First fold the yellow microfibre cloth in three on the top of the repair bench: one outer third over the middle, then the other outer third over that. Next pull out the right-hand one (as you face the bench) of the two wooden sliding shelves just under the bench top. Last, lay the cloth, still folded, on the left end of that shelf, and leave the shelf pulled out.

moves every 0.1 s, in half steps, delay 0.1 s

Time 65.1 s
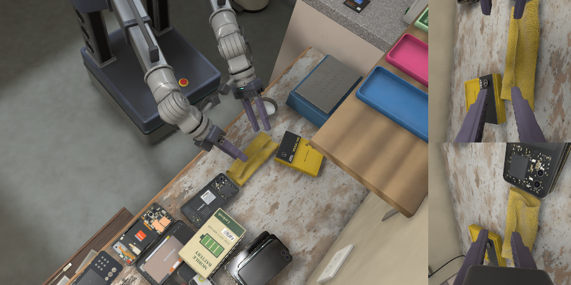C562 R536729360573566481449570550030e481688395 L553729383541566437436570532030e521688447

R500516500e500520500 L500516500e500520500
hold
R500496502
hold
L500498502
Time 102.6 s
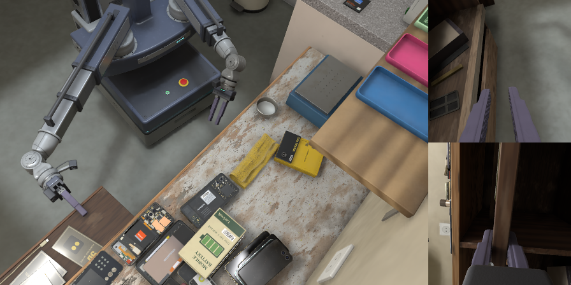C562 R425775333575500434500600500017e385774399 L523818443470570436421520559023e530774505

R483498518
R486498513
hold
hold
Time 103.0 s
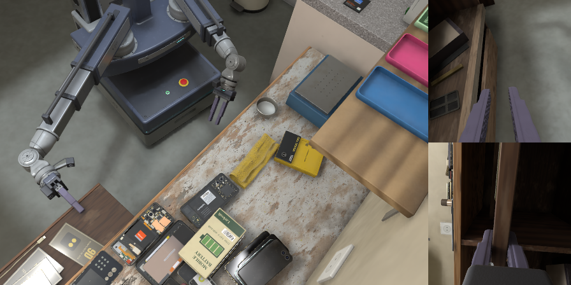C562 R424775334575500434500600500017e385774399 L523819443470570436421520559023e530774505

R494498509
R497498505500500500528
R497498505
R497498505
hold
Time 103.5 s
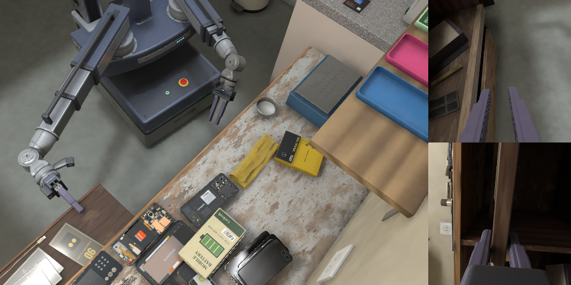C562 R423775334575500434500600500030e384774400 L523818443470571436422520559023e530774505

R500496500
L500498500
R498498502
R490498512
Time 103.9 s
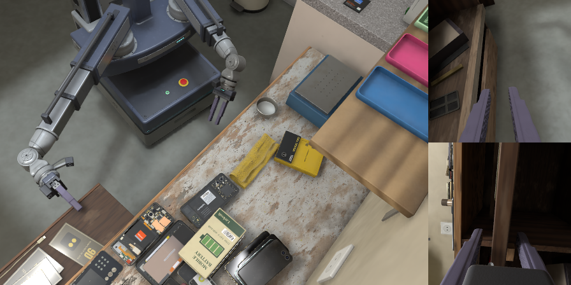C562 R423775334575500434500600500045e384774399 L523818443470570436421520559023e530774505

R476498523
R456496537
R448496547
R454498544 L502500502
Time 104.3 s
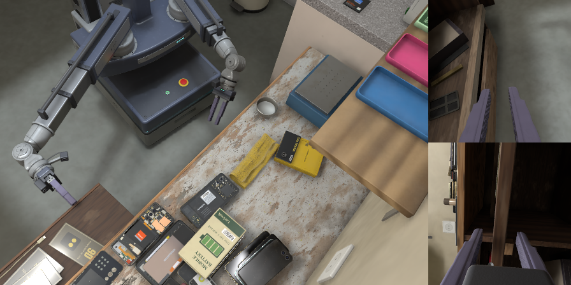C562 R417775340575500434500600500045e380774404 L523818443470570436421520559023e530774505

R467498531
R483498516
hold
hold
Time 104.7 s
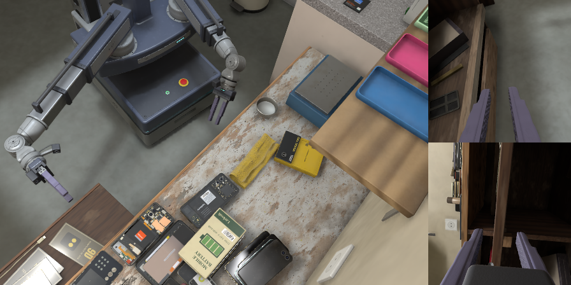C562 R411775346575500434500600500045e374774410 L523818443470571436421520559023e530774505

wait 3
R500496500 L500498500
hold
hold
R500498500
hold
hold
R500494502 L500496500
R500488502e500490500 L500490500e500490500
R500480502e500482500 L500482500e500482500
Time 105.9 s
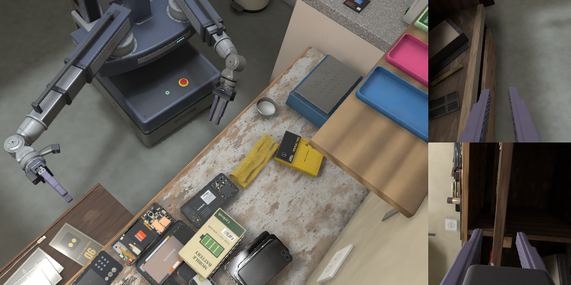C562 R411774346575500434500600500045e374773410 L523818443470570436421520559023e530773505

R502472500e500474500 L502474502e500474500
R502464500e500468498 L502466502e500468500
R502458500e500462500 L500460500e500462500
R500452502e500458500 L500454500e500458502
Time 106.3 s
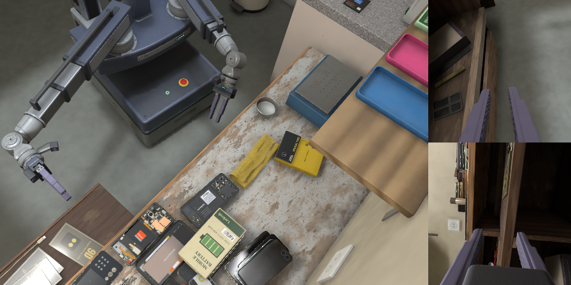C562 R411769345575500434500600500045e374769410 L523813443470571436421520559023e530769505

R500446502e500456500 L500448500e501456504
R500440500e500454500 L502442502e501454506
R500442500e500454498 L500442500e501454506
R500444500e500456500 L500444500e501456504
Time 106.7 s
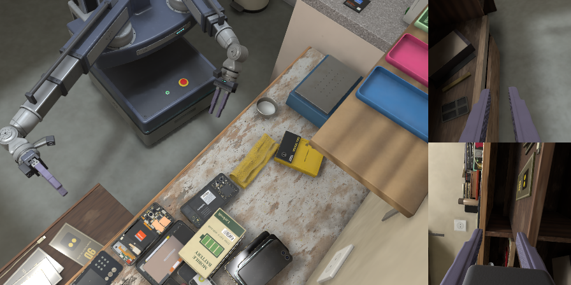C562 R411758345575498434501600499045e374757410 L523802443469569435421520558023e530757505

R502446502e500456500 L500446500e500456502
R502448502e500456500 L502448502e500456502
R502450502e500456500 L500448502e500456500
R500446500e500454500 L500446500e500454502
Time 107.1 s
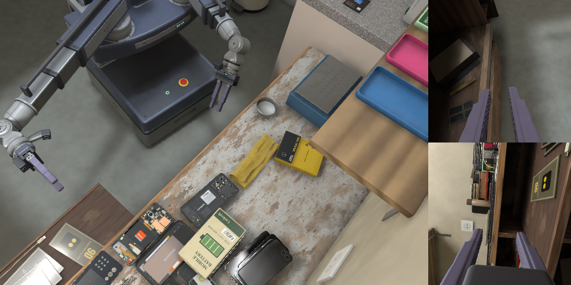C562 R411748346575498434501600499045e374747410 L523792443469569435421520558023e530747505

R500446500e500456498 L500446500e500456500
R500446500e500456500 L502446500e500456502
R500446502e500454500 L502446500e500454502
R500450502e500454500 L500448500e500454500
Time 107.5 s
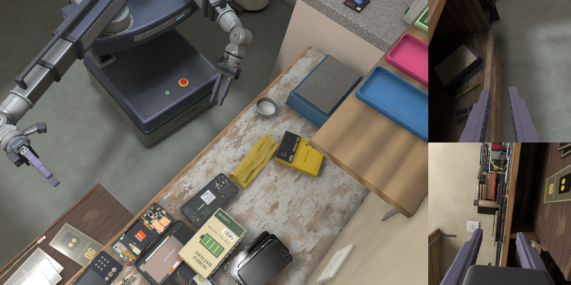C562 R411737345575498434502600499045e374737410 L523782443469569434421520558023e530737505

R502450502e500456500 L500448502e500456500
R502446500e500456500 L500448502e500456502
R502446500e500456498 L500448500e500456502
R500446500e500454500 L500446500e500454500
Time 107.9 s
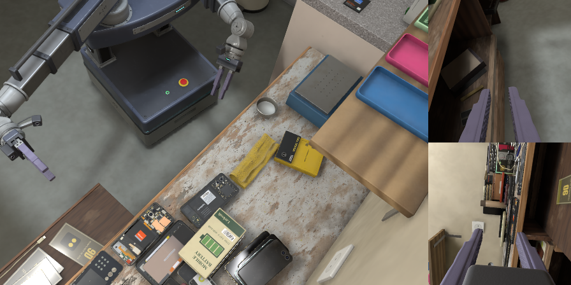C562 R411728345575498434501600499045e374727410 L523772443469569435421520558023e530727505

R500446502e500456500 L502446500e500456502
R500446502e500454500 L502446502e500454502
R502446502e500454500 L500446502e500454502
R502448500e500456500 L500446502e500456502
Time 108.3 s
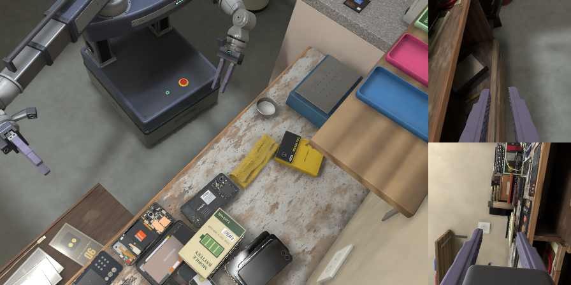C562 R411719346575498434502600499045e374719410 L523763443469569435421520558023e530719505

R502448500e500454500 L500448500e500454500
R500450500e500454500 L502450500e500454498
R500448502e500456500 L502448500e500456500
R500446502e500456500 L500446500e500456502
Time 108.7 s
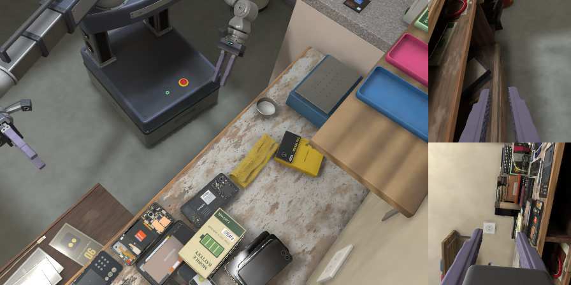C562 R411708345575499434501600499045e374707410 L523752443469569435421520558023e530707505

R502446502e500456500 L500446502e500456502
R502446500e500454500 L500446502e500454502
R502448502e500456500 L502448502e500456500
R500450502e500456500 L502450500e500456500
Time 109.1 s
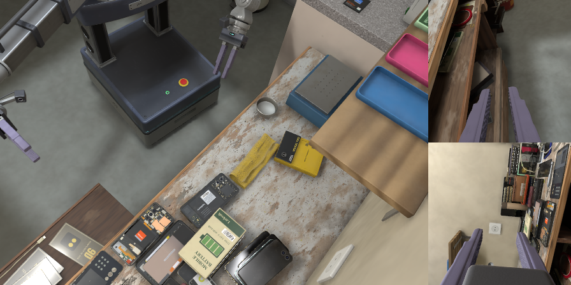C562 R411699345575498434501600499045e374699410 L523743443469569435421520558023e530699505

R500448502e500456500 L502448500e500456500
R500450500e500456498 L500450500e500456500
R502454500e500456498 L500454502e500456498
R502462502e500458500 L500462502e497458496
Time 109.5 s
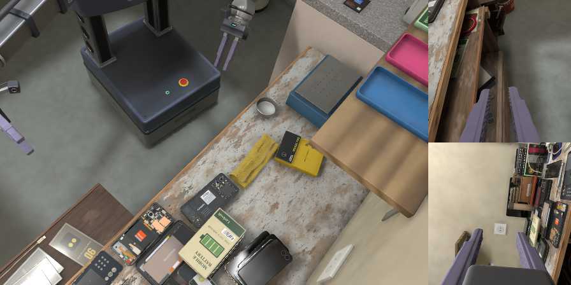C562 R411689346575499434501600499045e374690410 L523733443469569435421520558023e530690505

R502470502e500468500 L500470500e500468498
R500478502e500480500 L502480500e500480498
R500486500e500490500 L502488502e500490500
hold
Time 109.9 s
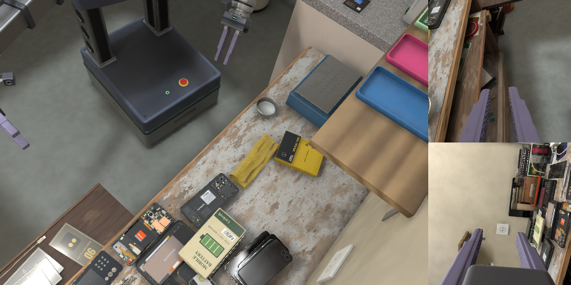C562 R411682346575500434500600500045e374682410 L523726442470571436421520559023e530682505

hold
R506498501
R523504504502498502500
R544514506507496505504
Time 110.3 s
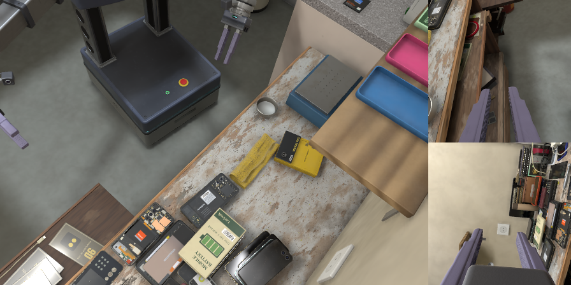C562 R411682345575500434500600500045e375682410 L523726443470570436421520559023e530682505

R569526509513494506500
R590534511518492507507
R600538513518490509500
R600538513518490509500
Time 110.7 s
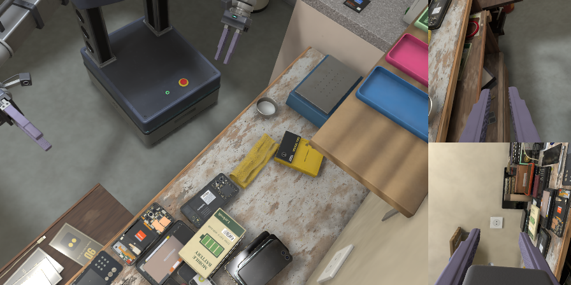C562 R424687347578508438496600509052e384682410 L523726443470570436421520559023e530682505

R601538515520490508500
R599538515520488508505
R596538513520488508500
R598538513522488508500
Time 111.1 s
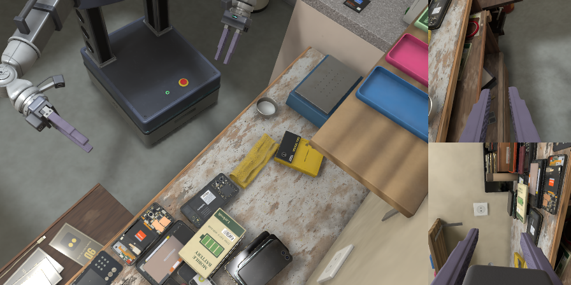C562 R448697350582523447488596524057e404682407 L523726443470570436421520559023e530682505

R601536515524486507500
R599536515524484507505
R599536515526484509500 L500498500
R597536517528484509500
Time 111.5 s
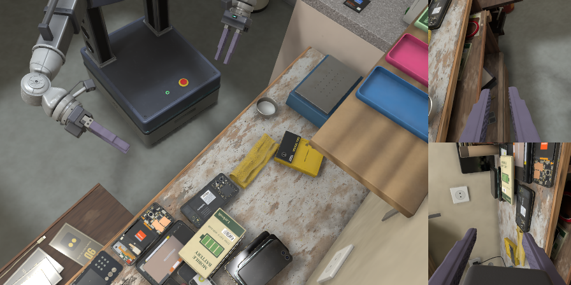C562 R467704352584535459481591537062e416682403 L523726443470570436421520559023e530682505

R597534517528484509500
R595532518529484511505
R591532517531482510500
R587530515531482512500
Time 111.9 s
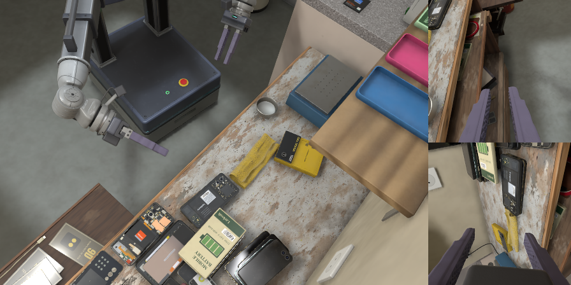C562 R487711356585547477470580552067e432682395 L523726443470570436421520559023e530682505

R582526514529484513500
R579524517529484513504
R575524518529484515500
R570522515530484516500
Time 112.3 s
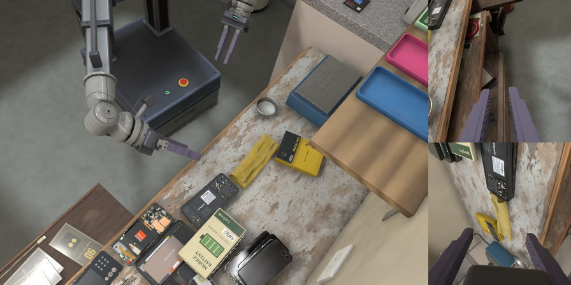C562 R505718359582557499456564563071e449682384 L523726443470570436421520559023e530682505

R568520515528484517500
R566520515526484519504
R566520515525484522500
R568520513523486524500
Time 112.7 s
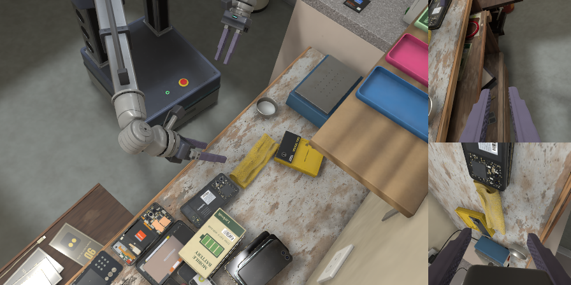C562 R520723362573565521441543569075e467682373 L523726443470570436421520559023e530682505

R570520513522486526500
R570520515518486527504
R572520514516488529500
R574518512514488530500
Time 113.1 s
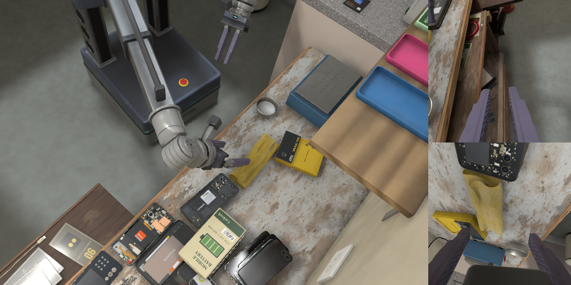C562 R536728365554573541427517566079e496682362 L523726443470570436421520559023e530682505

R563514510509490525500
R546510507504494518500
R524504506502498510500
R509500502
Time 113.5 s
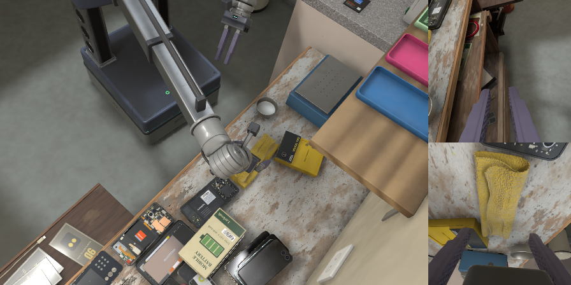C562 R548731366540578548422501563079e511682359 L523726442470570436421520559023e530682505

hold
hold
R500508500493500504500
R500518500487500509500
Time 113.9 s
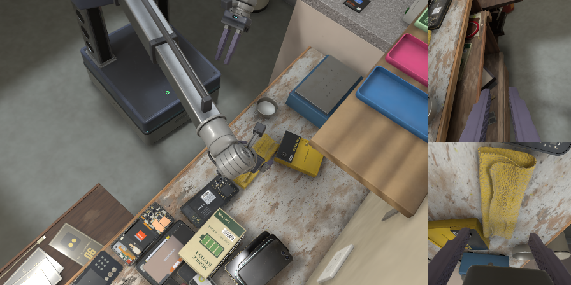C562 R549732367538579548422500562079e513682359 L523726443470570436421520559023e530682505

R500528502481500516500
R500534500476500521500
R502534502472500522500
R500530500472500522500
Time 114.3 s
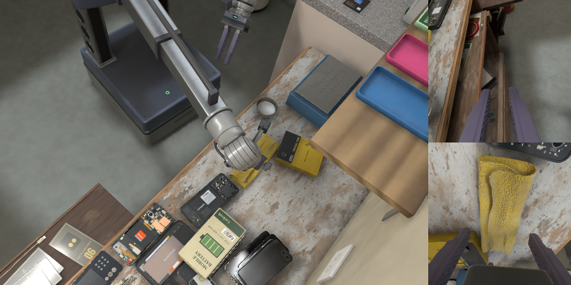C562 R549737367529588537422500562079e518682365 L523726443470570436421520559023e530682505

R500524502472500522500
R500520500470500522500
R500514500470500522500
R500510500472500522500
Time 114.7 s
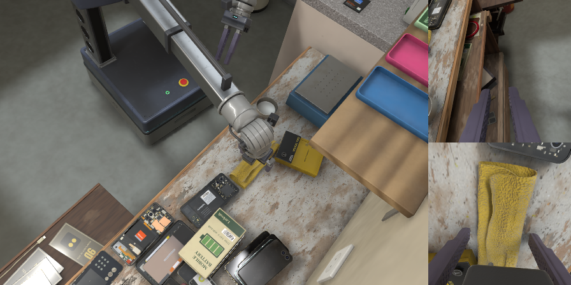C562 R549743366514597518422500562079e526682376 L523726443470570436421520559023e530682505

R500504500477500519500
R500500502484500513500
R500498500491500506500
hold
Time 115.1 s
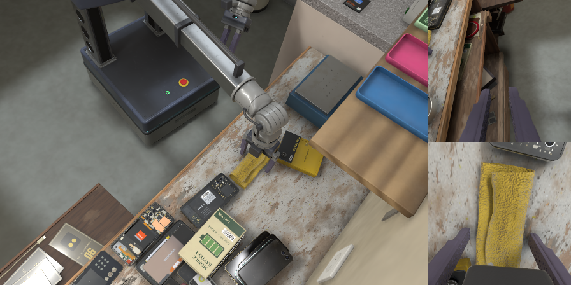C562 R549745366500600500422500562079e533682386 L523726443470570436421520559023e530682505

hold
R498498502500500500460
R498498502500500500460
R500498502500500500460
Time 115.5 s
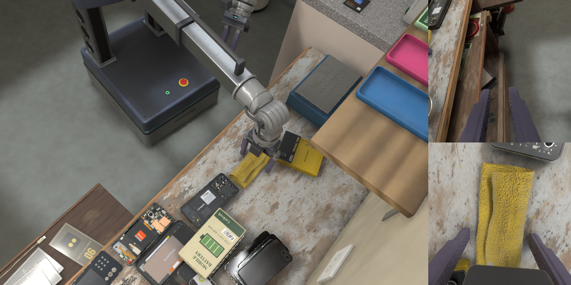C562 R549745366500600499422500562077e533682386 L523726443470570436421520559023e530682505

R500498502500500500460
R500498500500500500460
R500498500500500500490
R500498500500500500490
